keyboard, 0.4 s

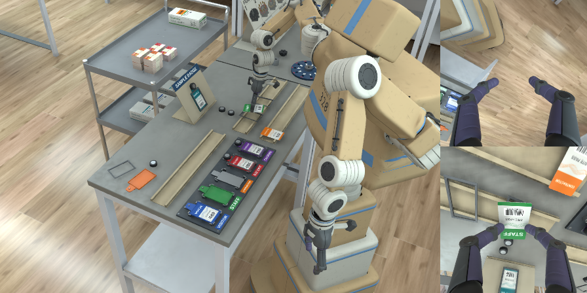R 136 1135 1547, -12 99 3, -20 1 -98, 35, tips 0 -25 146, 0 27 147. L 233 978 676, 0 100 0, 12 0 -99, 53, tips 0 35 146, 0 -35 147. Base. Camera 1204, 0 66 75, 100 0 0

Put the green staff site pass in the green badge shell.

R> a57 s88 i1 e4 j3 x15 L> x1
